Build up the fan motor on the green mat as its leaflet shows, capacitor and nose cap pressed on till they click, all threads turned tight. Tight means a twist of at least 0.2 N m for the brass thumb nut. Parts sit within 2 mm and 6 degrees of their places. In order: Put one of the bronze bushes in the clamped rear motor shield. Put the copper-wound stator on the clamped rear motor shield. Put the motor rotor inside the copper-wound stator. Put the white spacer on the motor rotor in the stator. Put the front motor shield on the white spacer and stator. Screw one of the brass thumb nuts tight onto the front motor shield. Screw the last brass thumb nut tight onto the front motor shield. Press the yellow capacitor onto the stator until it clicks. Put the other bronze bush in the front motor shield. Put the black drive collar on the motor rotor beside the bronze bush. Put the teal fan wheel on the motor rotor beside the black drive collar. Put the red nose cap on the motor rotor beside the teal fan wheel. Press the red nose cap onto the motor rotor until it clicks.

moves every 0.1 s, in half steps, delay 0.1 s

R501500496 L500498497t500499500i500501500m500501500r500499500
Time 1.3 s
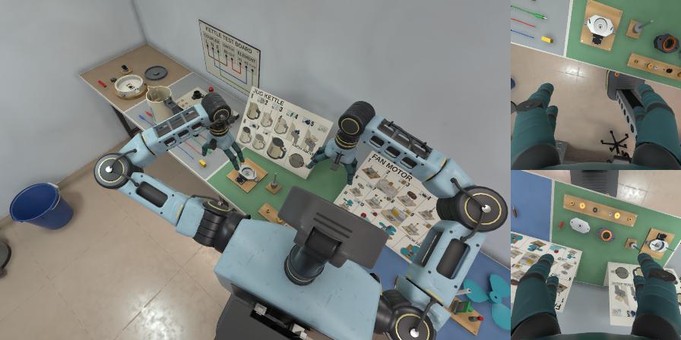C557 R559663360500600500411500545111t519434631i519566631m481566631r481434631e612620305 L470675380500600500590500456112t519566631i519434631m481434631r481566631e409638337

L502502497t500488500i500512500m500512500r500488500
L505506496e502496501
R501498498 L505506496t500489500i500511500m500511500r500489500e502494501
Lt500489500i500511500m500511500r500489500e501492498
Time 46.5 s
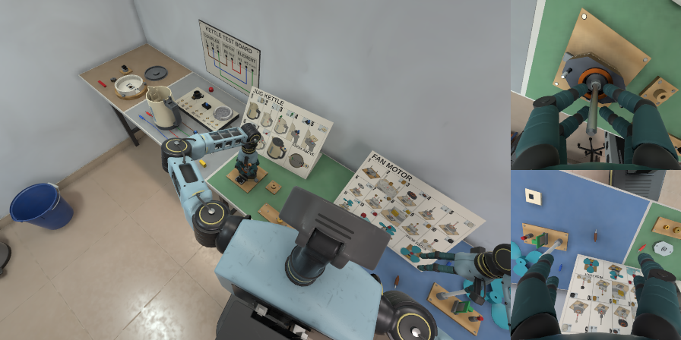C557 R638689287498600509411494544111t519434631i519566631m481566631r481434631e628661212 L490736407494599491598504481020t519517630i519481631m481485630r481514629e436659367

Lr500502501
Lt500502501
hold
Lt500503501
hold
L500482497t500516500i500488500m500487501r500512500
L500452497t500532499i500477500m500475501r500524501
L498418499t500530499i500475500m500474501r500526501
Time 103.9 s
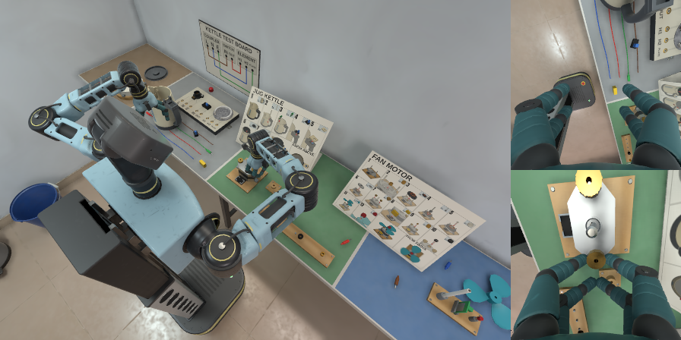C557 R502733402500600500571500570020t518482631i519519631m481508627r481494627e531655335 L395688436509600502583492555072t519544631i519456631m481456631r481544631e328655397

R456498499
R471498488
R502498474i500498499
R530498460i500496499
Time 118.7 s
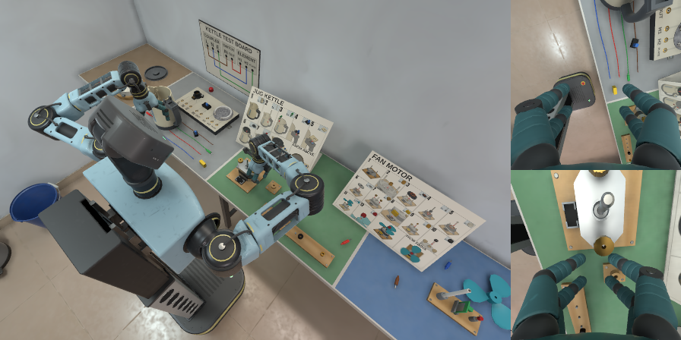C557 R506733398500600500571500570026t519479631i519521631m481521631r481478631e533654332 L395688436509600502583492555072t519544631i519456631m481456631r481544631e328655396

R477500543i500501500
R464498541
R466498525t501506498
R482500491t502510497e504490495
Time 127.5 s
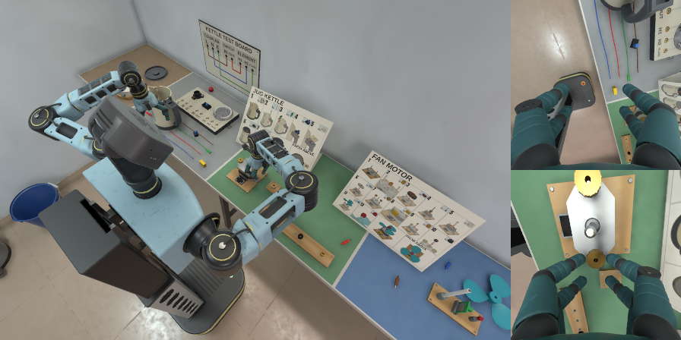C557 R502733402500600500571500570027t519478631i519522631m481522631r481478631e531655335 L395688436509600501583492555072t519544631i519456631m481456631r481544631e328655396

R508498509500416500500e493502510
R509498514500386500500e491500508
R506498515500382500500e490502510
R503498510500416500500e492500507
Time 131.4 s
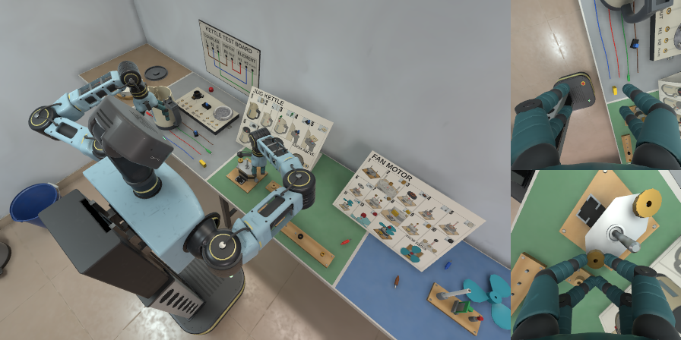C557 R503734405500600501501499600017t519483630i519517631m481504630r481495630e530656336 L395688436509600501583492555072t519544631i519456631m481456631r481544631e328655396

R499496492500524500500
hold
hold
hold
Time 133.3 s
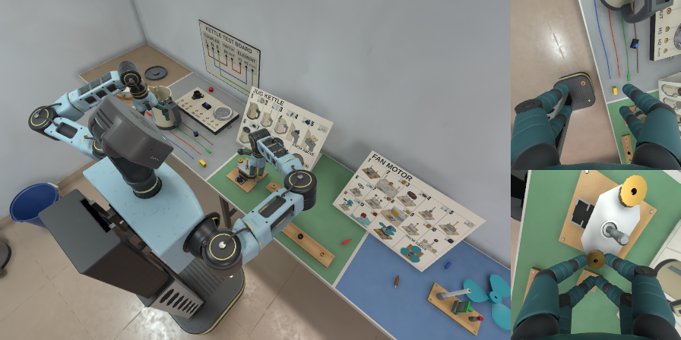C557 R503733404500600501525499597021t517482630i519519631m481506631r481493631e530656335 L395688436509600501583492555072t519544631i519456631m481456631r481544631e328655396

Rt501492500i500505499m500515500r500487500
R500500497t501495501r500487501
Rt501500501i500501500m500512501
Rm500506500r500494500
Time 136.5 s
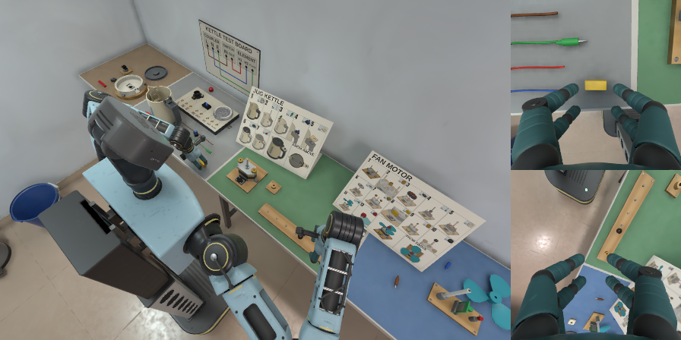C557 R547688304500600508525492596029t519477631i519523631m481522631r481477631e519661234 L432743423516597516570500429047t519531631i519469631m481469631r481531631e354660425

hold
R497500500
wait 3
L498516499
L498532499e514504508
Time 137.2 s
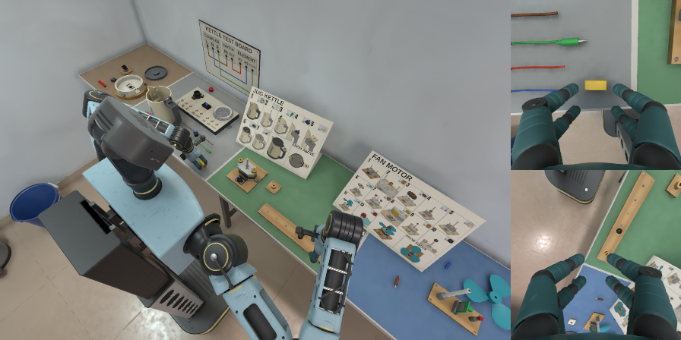C557 R547688304500600508525492596029t519477631i519523631m481522631r481477631e519661234 L432744423516597516571500429047t519531631i519469631m481469631r481531631e354661425

L498540499500500497500
L497534500
L498522499
L498510499
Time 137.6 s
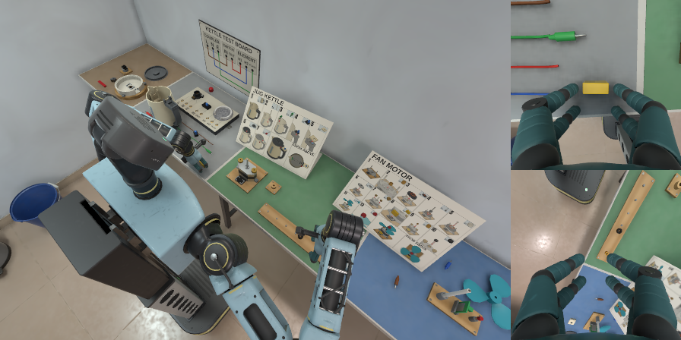C557 R547688305500600508525492596029t519477631i519523631m481522631r481477631e519661234 L432750423517597516571499429047t519531631i519469631m481469631r481531631e356662426

hold
hold
hold
Lt500488500i500512500m500512500r500488500
hold
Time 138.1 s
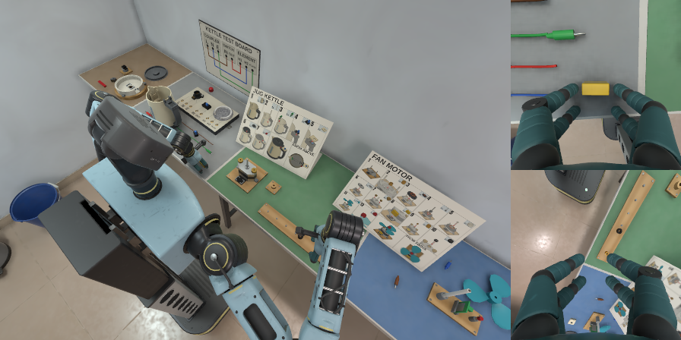C557 R547688304500600508525492596029t519477631i519523631m481522631r481477631e519661234 L432751423517597516571499429043t519529631i519470631m481470631r481530631e356662426

Lt500487500i500512500m500512500r500488500
Lt500496498i500506498m500505498r500495498
Lt500486494i500522492m500517493r500483493
Lt500477489i500536482m500529484r500471484
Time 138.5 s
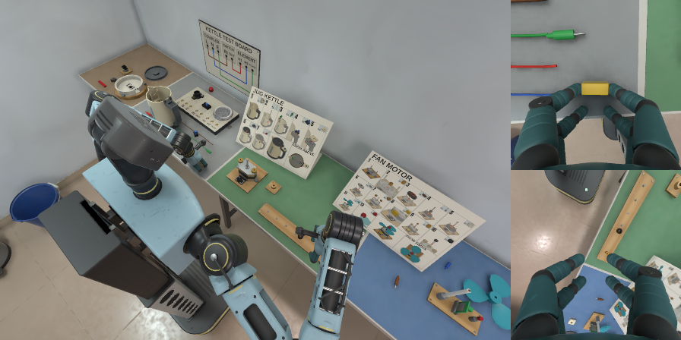C557 R547688304500600508525492596029t519477631i519523631m481522631r481477631e519661234 L432750423517597516571499429031t519522631i519475631m481483629r481517629e356662426

Lt500475488i500539479m500530483r500470483
Lt500473488i500541477m500521487r500479487
Lm500519489r500481489
Lt500474489i500541478
hold
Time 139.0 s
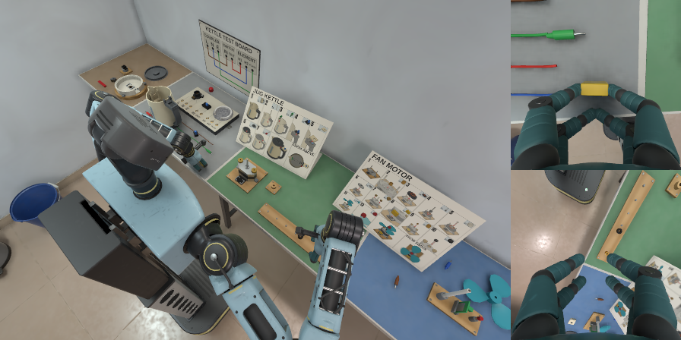C557 R547688304500600508525492596029t519477631i519523631m481522631r481477631e519661234 L432751423517597516571499429029t519521630i519476631m481495625r481505625e356662426

hold
L505478496
L516458489
L545446474500498500500
L576448460
R498500499 L605458444502496501500
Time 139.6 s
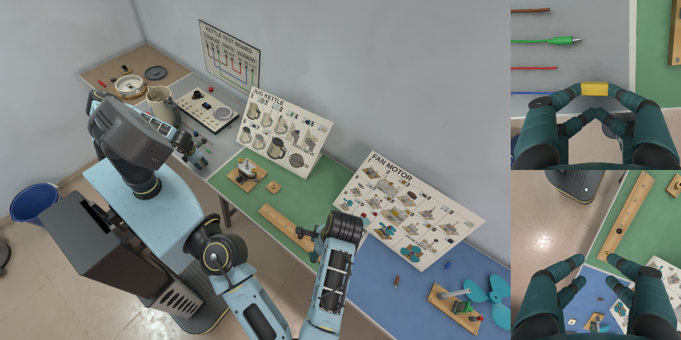C557 R547688304500600508525492596029t519477631i519523631m481522631r481477631e519661234 L437744420517597516571499430029t519521630i519476631m481495625r481505625e361662429

L622468435500494500500e649516543
L630478428500494500500e664522529
L630486428e666522510
L622496429501496498500
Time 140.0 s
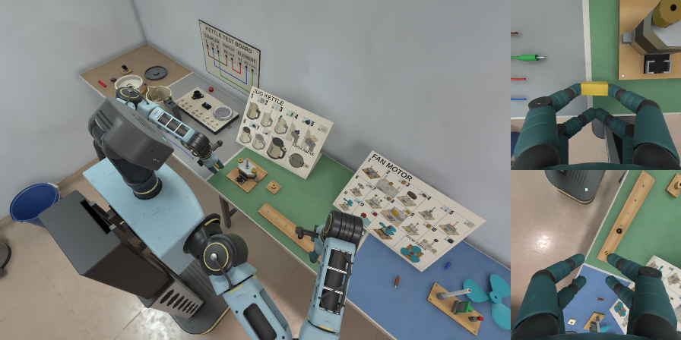C557 R547688305500600508525492596029t519477631i519523631m481522631r481477631e519661234 L458739409515597517573500432029t519521630i519476631m481495625r481505625e388666435

L608506437500496497500
L581518453
L553522470500498497500
L524518485
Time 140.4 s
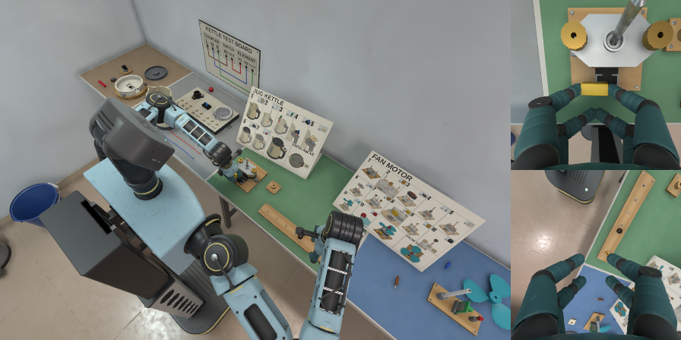C557 R547688304500600508525492596029t519477631i519523631m481522631r481477631e519661234 L476740400515597517575500433029t519521630i519476631m481495625r481505625e405669432

hold
hold
hold
hold
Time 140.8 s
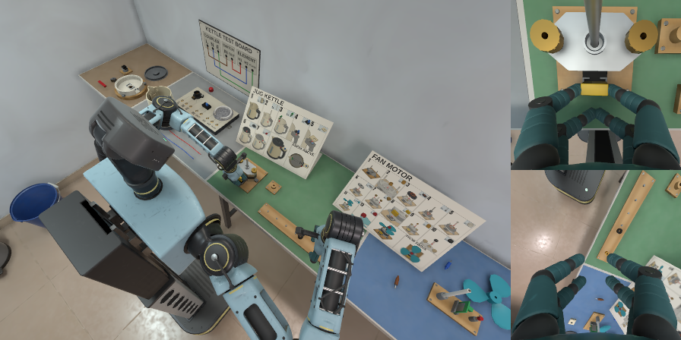C557 R547688304500600508525492596029t519477631i519523631m481522631r481477631e519661234 L479742398515597517575500434029t519521630i519476631m481495625r481505625e409671431

hold
hold
L498500503
hold
hold
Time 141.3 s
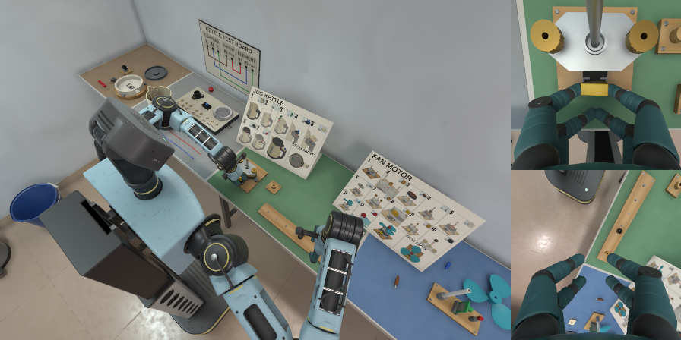C557 R547688304500600509525492596029t519477631i519523631m481522631r481477631e519661234 L479742398515597517575500434029t519521630i519476631m481495625r481505625e409671431

hold
L499502502489498504500
L500504503476496509500t500475490i500542477
L502506504467496510500
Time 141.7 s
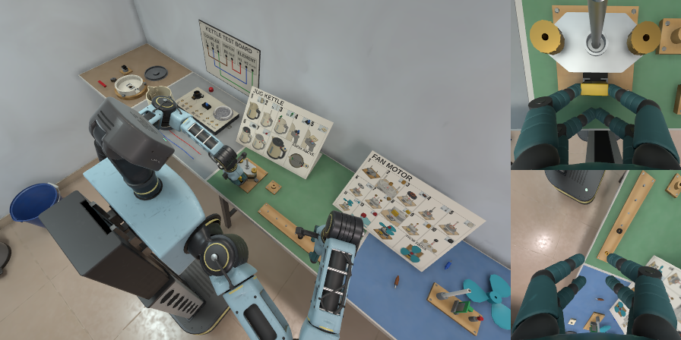C557 R547688304500600509525492596029t519477631i519523631m481522631r481477631e519661234 L479743398513599511576498435029t519521630i519476631m481495625r481505625e408671431

L502504507468498509500
L501504506478500506500
L500506503
L498506503
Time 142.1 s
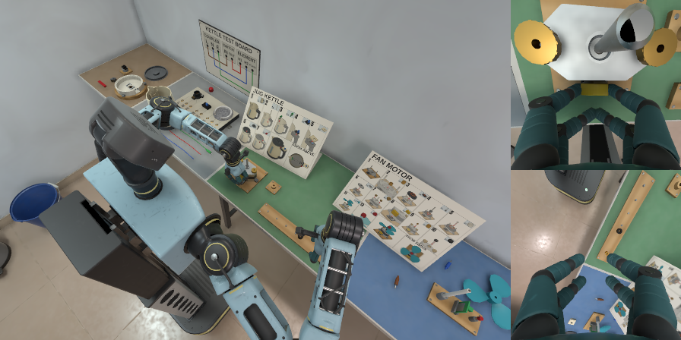C557 R547688304500600508525492596029t519477631i519523631m481522631r481477631e519661234 L480744399508600497576491436029t519521630i519476631m481495625r481505625e407672431

L496502505501500498500
L496504502511500496500
L495506496523500493500
L494508491530500490500
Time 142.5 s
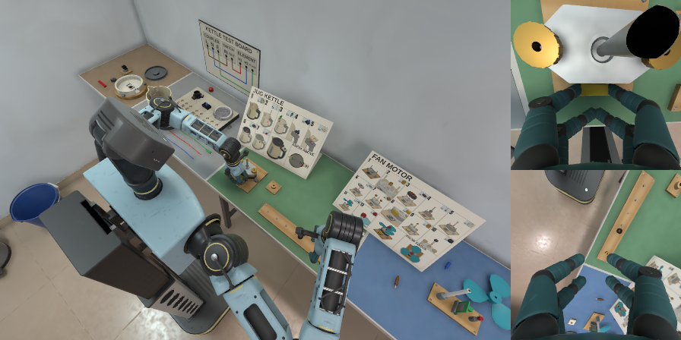C557 R547688304500600508525492596029t519477631i519523631m481522631r481477631e519661234 L479745399510599502576494435029t519521630i519476631m481495625r481505625e407672431

L496508489530498490500
L496506492520498493500
L496504495
L498502496504500498500
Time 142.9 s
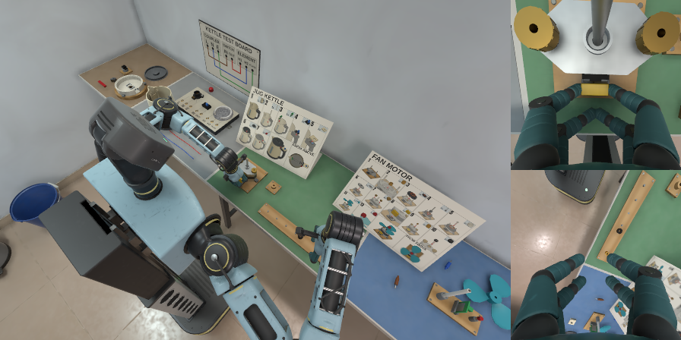C557 R547688304500600508525492596029t519477631i519523631m481522631r481477631e519661234 L479746398514598516577499436029t519521630i519476631m481495625r481505625e409673430

hold
hold
hold
hold
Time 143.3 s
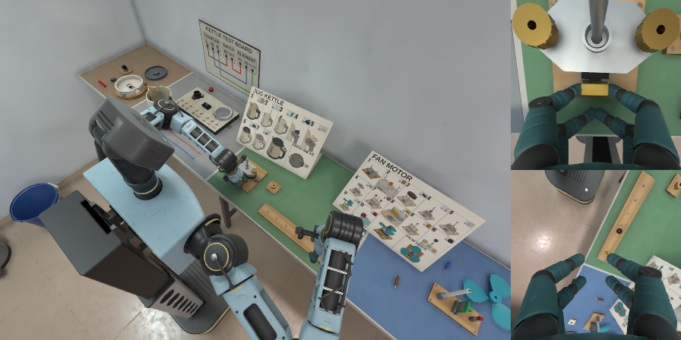C557 R547688304500600508525492596029t519477631i519523631m481522631r481477631e519661234 L479746398515597517577499436029t519521630i519476631m481495625r481505625e409673430

L498502499
L498508499
L498512499
L497514500
L497518500
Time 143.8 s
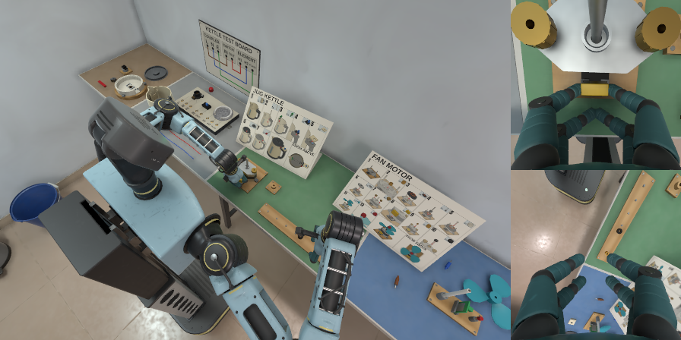C557 R547688304500600509525492596029t519477631i519523631m481522631r481477631e519661234 L479747398515597517577500436029t519521630i519476631m481495625r481505625e409673430

L497520500
L498520499t500473488i500541478
hold
hold
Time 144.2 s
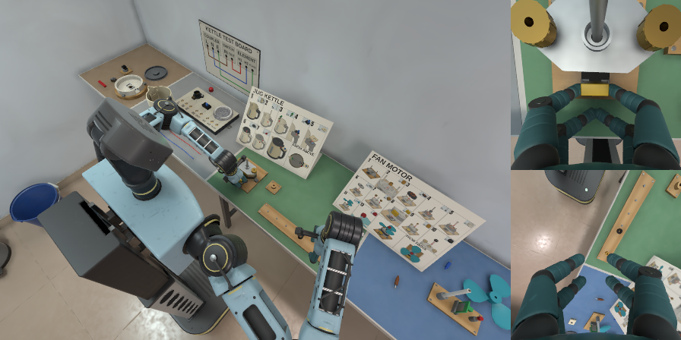C557 R547688304500600509525492596029t519477631i519523631m481522631r481477631e519661234 L479747398516597518577500436029t519521630i519476631m481495625r481505625e410674429

L497518500
hold
L497516500
L497506500
L497496500
L497496500
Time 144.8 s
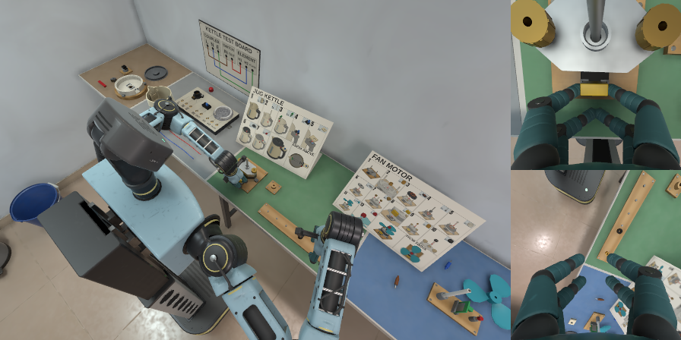C557 R547688304500600509525492596029t519477631i519523631m481522631r481477631e519661234 L479747398515597518577500436029t519520630i519475631m481495625r481505625e410674430

hold
hold
hold
hold
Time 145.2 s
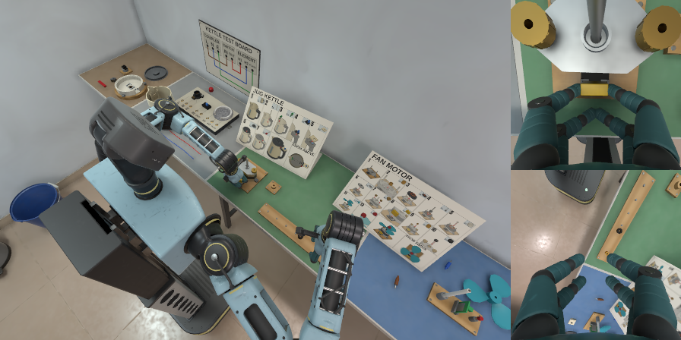C557 R547688304500600508525492596029t519477631i519523631m481522631r481477631e519661234 L479747398515597517577500436029t519521630i519475631m481495625r481505625e410674430

Lt500480492i500532486m500515491r500486491
Lt500493498i500512497m500505498r500495498
Lt500501500i500499500m500499500r500501500
Lt500503500i500497500m500497500r500503500
Lt500505500i500495500m500495500r500505500
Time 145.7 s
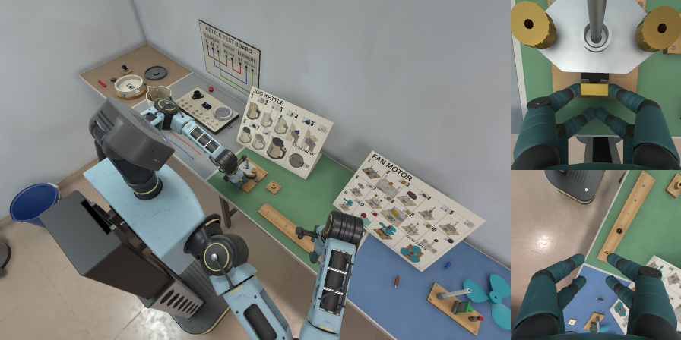C557 R547688304500600509525492596029t519477631i519523631m481522631r481477631e519661234 L479747398515597517577500436034t519523630i519473631m481493626r481507626e409673430

Lt500510500i500491500m500483503r500517503
Lm500481505r500519505
Lt500504500i500498500m500482504r500517504
Lt500500501i500502500r500511503
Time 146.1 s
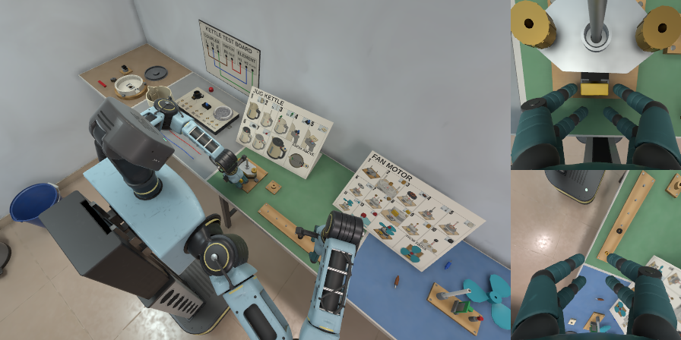C557 R547688304500600509525492596029t519477631i519523631m481522631r481477631e519661234 L479747398515597517577499436050t519532630i519466631m481476630r481524630e409673430

Lm500494501r500507501
Lm500496501
hold
hold
R510506507498500493500t500502500i500496499m500497500r500503500 L497464500
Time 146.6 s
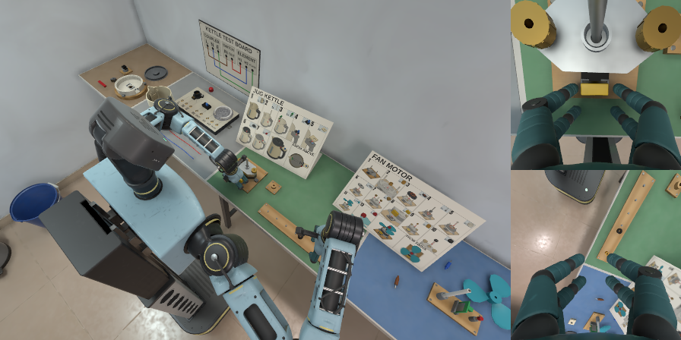C557 R547688304500600509525492596029t519477631i519523631m481522631r481477631e519661234 L479747398515597517577499436046t519531631i519469631m481469631r481530631e409673430

R526516515494498488500t500508498i500487496m500488497r500512497 L493428502
R549544525489498479500t500503499i500494498m500495499r500505499 L472390514499500502500
R563576533486496472500t500509498i500486496m500487496r500513496 L445374526498500503500e440432530
R571606536485496466500t500497501i500506502m500505501r500495501 L414370540495500504500e405426529
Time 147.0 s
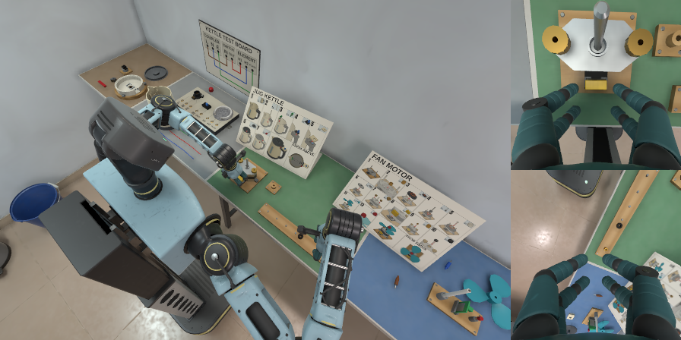C557 R553693307508600504524494597016t519482630i519515629m481515629r481484629e523658237 L477734399515598516577499436046t519531631i519469631m481469631r481531631e404666433

R568624536487496465500m500506502r500494502 L394378550495500504500
R563634533489496469500i500509503 L380390559492500504500
R554642528491496473500 L374400567494500505500
R541640521493496477500 L369410574492500507500
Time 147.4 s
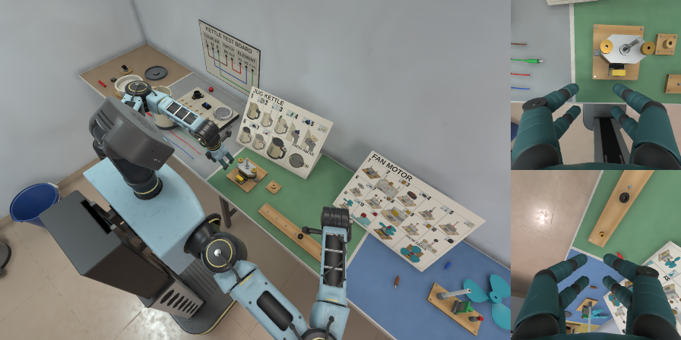C557 R566715314525597495521499598023t519480631i519520631m481519631r481480631e531655244 L459712408514598513576497436046t519531631i519469631m481469631r481531631e379655435

R529632515496496482500 L365418575492500507500
R516606509 L359426573491500506500
R506576502 L353430571491500506500
R500542500 L348436565492500507500
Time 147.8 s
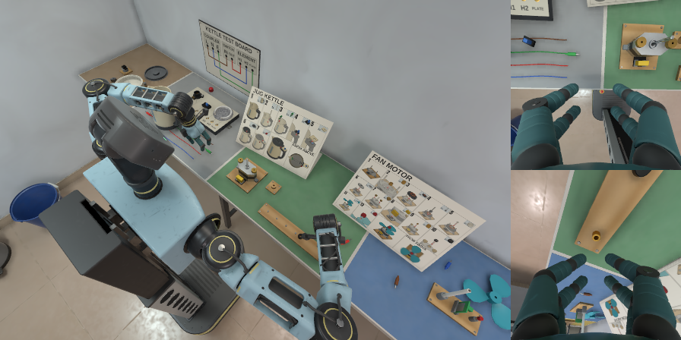C557 R572737316534594493520500598024t519480631i519520631m481520631r481480631e537655252 L435698421512599508576496435046t519531631i519469631m481469631r481531631e349651422

R498518499500500497500 L344444560492500507500
R498504499 L349454553494500505500e409510395
L360464549494500505500e433516406
L391482538494500505500e456516432
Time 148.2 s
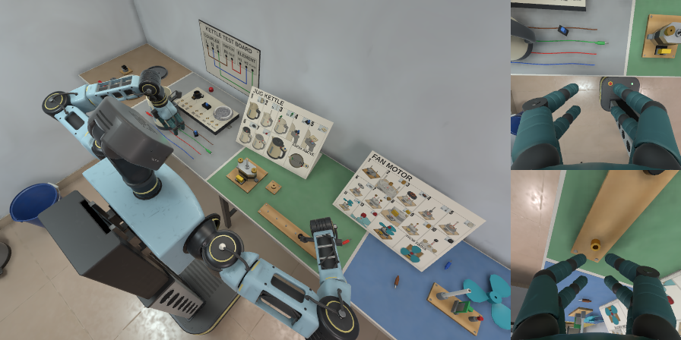C557 R571741316535593493519501598024t519480631i519520631m481520631r481480631e537656253 L409689432511599504576495435046t519531631i519469631m481469631r481531631e331652403

L424500527
L458506516
hold
hold
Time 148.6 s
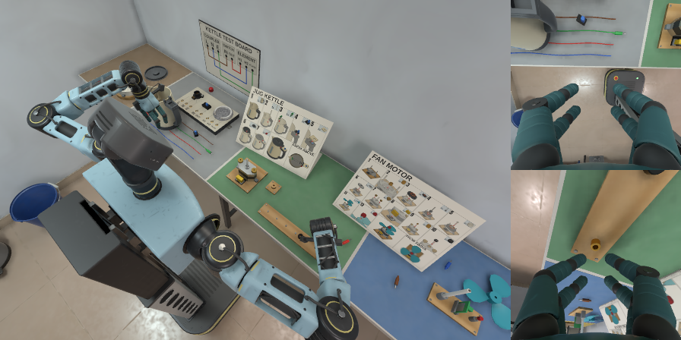C557 R572741316535593493519500598024t519480631i519520631m481520631r481479631e537656253 L396688436509600501576494436046t519531631i519469631m481469631r481531631e328653397

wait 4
L500500497
hold
hold
hold
R498514499502500501500
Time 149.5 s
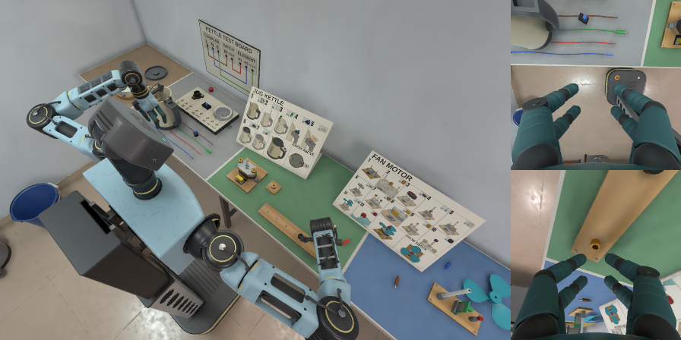C557 R572741316535593493519500598024t519480631i519520631m481520631r481479631e537656253 L396688436508600501576495436046t519531631i519469631m481469631r481531631e328653397

R497528498
R497536498
R497532498
R497520498
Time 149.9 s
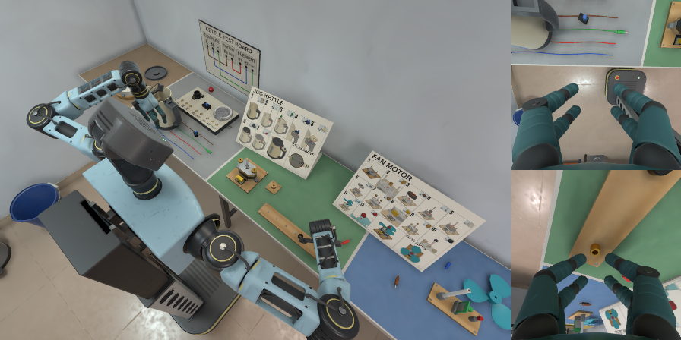C557 R571746316535594493519500598024t519480631i519520631m481520631r481479631e539657255 L396688436508600501576495436046t519531631i519469631m481469631r481531631e328653397

hold
hold
hold
hold
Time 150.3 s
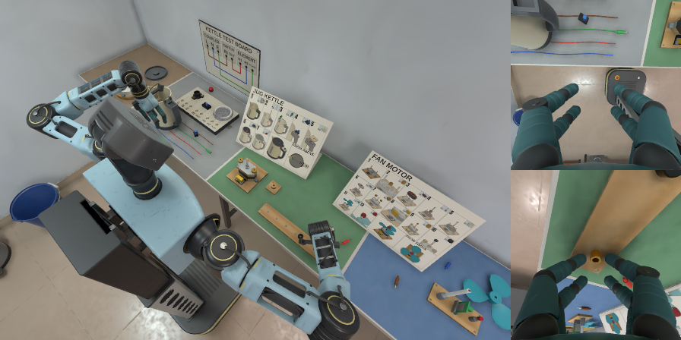C557 R571748316535594493519500598024t519480631i519520631m481520631r481480631e539657256 L396688436508600502576495436046t519531631i519469631m481469631r481531631e328653397

R500500500t500504500i500494500m500495500r500505500
hold
Rt500504500m500495500r500505500
Rt500504500i500495500m500495500r500505500
Rt500504500m500496500r500505500
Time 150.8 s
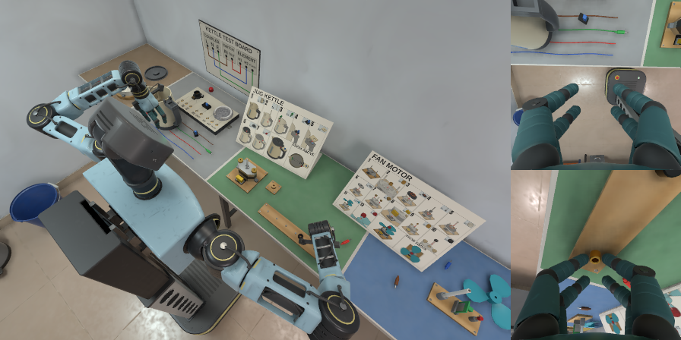C557 R571748316535594493519500598015t519484631i519515631m481515631r481484631e539657256 L396688436508600501576495436046t519531631i519469631m481469631r481531631e328653397

Rt500504500
Rt500502499i500494497m500496498r500504498
Rt500504498i500490496m500493497r500506497
hold
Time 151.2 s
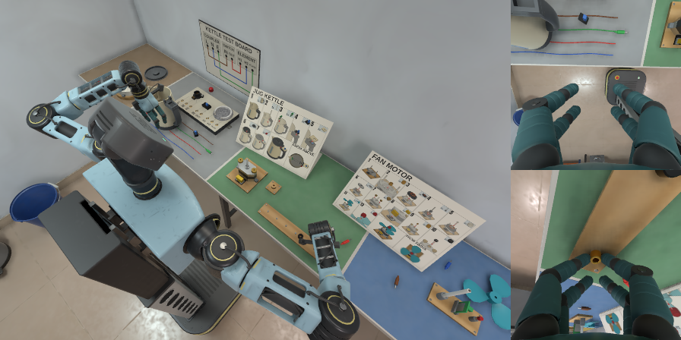C557 R571748316535594493519500598012t519485631i519514631m481511630r481489630e539657256 L396688436508600501576495436046t519531631i519469631m481469631r481531631e328653397

Rt500506498i500490497m500494498r500506498
hold
Ri500491497r500503499
hold
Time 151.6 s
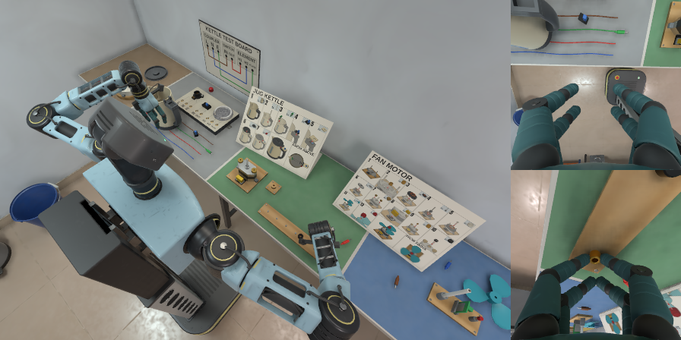C557 R571748316535594493519500598011t519485631i519513631m481507629r481493629e539657256 L396688436508600501576495436046t519531631i519469631m481469631r481531631e328653397

hold
R495474504
R489448512
R469430537501496498500
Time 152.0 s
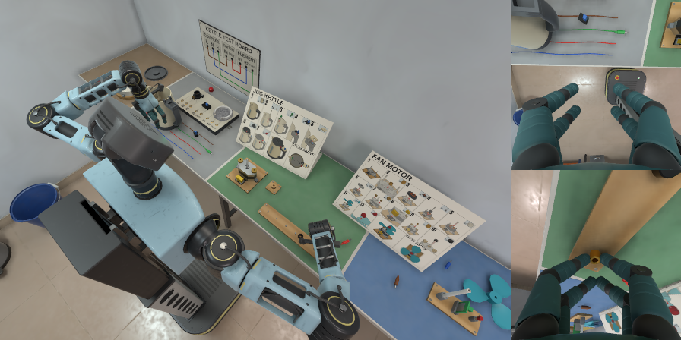C557 R571744317535594493519500598011t519485631i519513631m481507629r481493629e538656255 L396688436508600501576495436046t519531631i519469631m481469631r481531631e328653397

R448424566501494498500
R427428590500492500500e532484554
R414434606499492502500
R408442614500492500500
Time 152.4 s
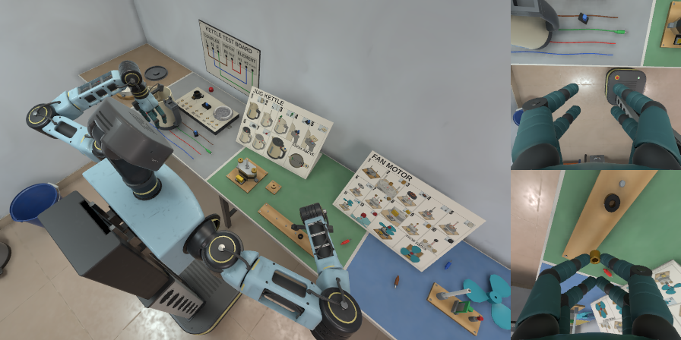C557 R560731331535593495515499599011t519486631i519513631m481507629r481493629e542654262 L396688436508600502576495436046t519531631i519469631m481469631r481531631e328653397

R405448619500490500500
R402452619500490500500
R402456619500490500500e519480643
R402460619502490501500e506478648
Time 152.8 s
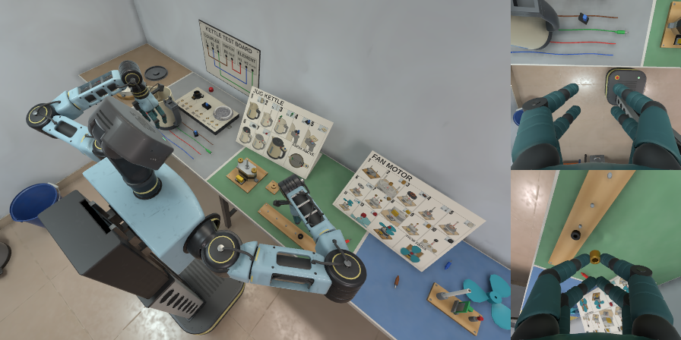C557 R543723352536593497510500600011t519486631i519513631m481507629r481493629e548651284 L396688436508600502576495436046t519531631i519469631m481469631r481531631e328653397

R402462619502490501500
R401464621502490501500
R401466621502490501500
R401470621502490501500e450492638
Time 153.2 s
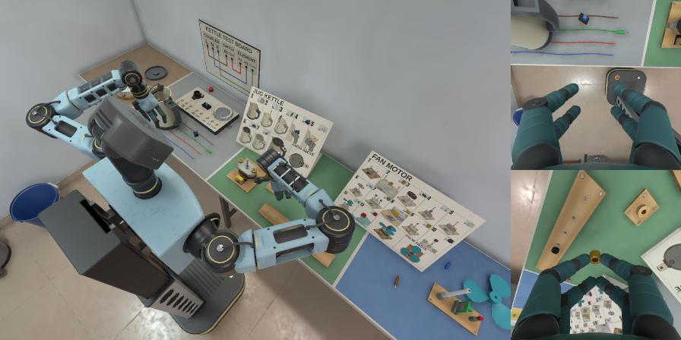C557 R526716373536593498504500600011t519486631i519513631m481507629r481493629e545649310 L396688436508600502576495436046t519531631i519469631m481469631r481531631e328653397

R401472621502490501500e438492634 Le499506504
R401474621502490501500e426496627
R402478619502490501500e416498617
R407486613502490501500
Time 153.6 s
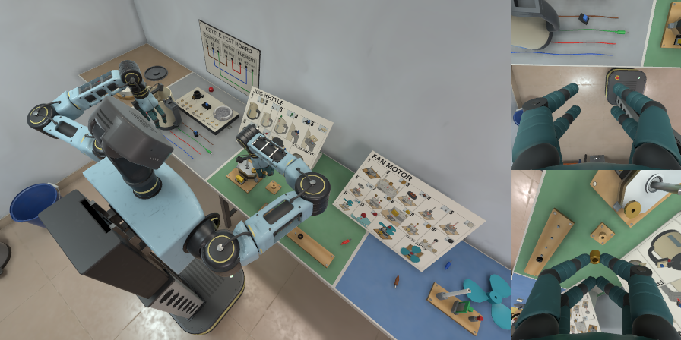C557 R508712395536593500499501600011t519486631i519513631m481507629r481493629e532648333 L396688436508600502576495436046t519531631i519469631m481469631r481531631e328653397

R417492603503490500500
R437500580504492501500
R457510553504494501500 L501498496
R479510527
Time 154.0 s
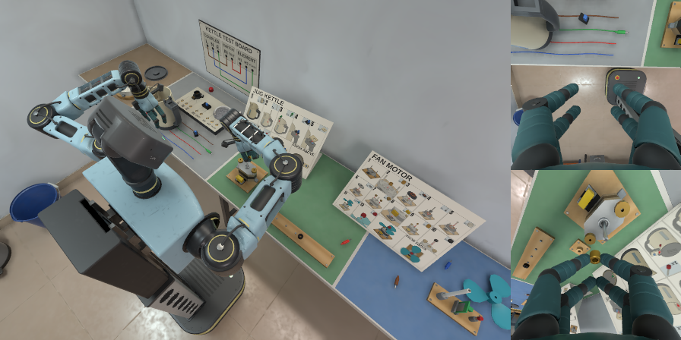C557 R495712411535593501494501600011t519486631i519513631m481507629r481493629e518650346 L396688436508600501576495436046t519531631i519469631m481469631r481531631e328653397

R493506510
hold
hold
hold
hold
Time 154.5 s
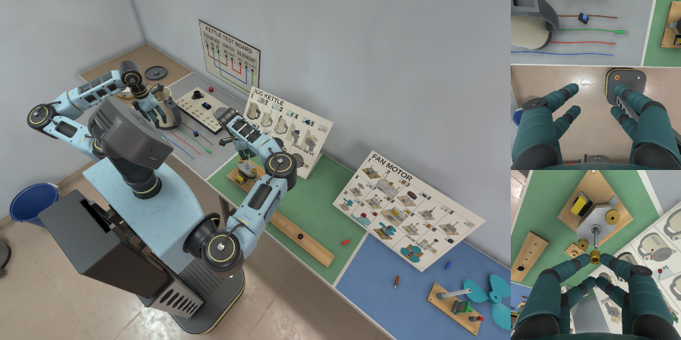C557 R494713412535593503493500600011t519486631i519513631m481507629r481493629e517650347 L396688436508600501576495436046t519531631i519469631m481469631r481531631e328653397

hold
R502498497
R504498495
hold
hold
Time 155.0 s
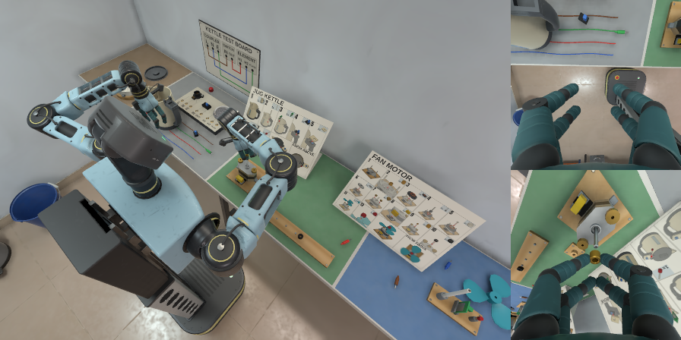C557 R495713412535593503493500600011t519486631i519513631m481507629r481493629e517650347 L396688436508600501576495436046t519531631i519469631m481469631r481531631e328653397

hold
R500512500
R502524501
R502528501
R501528498
